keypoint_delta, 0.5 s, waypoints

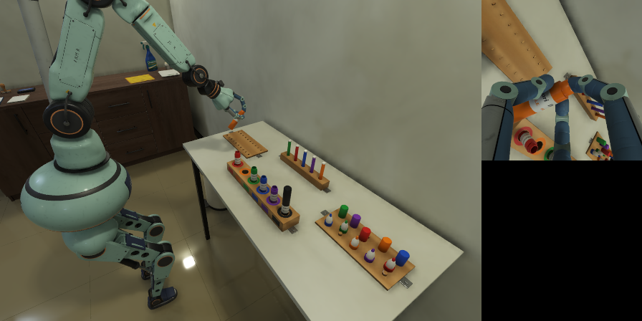R -8 402 922, 63 70 32, 71 -37 -59, 20, tips 0 -19 147, 12 7 145, -17 11 146. Base. Camera 609, -1 58 82, 100 2 0

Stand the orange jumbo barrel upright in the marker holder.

R485537388555418524527425539t500510496i495497498m509489495 B500500500
